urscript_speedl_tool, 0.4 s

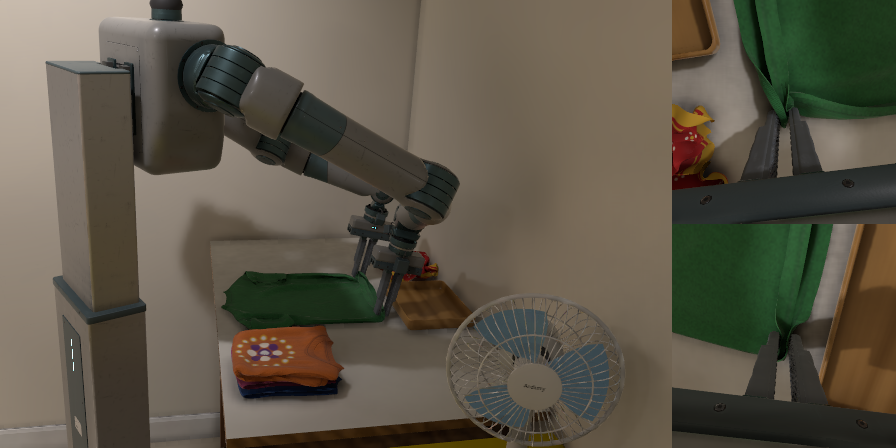R 160 735 1525, -20 98 -4, 96 21 21, 14. L 107 734 1764, -20 98 -5, -96 -21 -20, 13. Base. Camera 1539, 2 32 95, 100 -5 0

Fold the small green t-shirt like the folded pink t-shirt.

speedl(in_tool([0.000, 0.015, -0.002, 0.00, 0.00, 0.00]), a=5) # right
rq_move(210) # right
speedl(in_tool([0.000, -0.017, -0.002, 0.00, 0.00, 0.00]), a=5) # left
rq_move(209) # left
set_base([0.000, 0.000, 0.000])
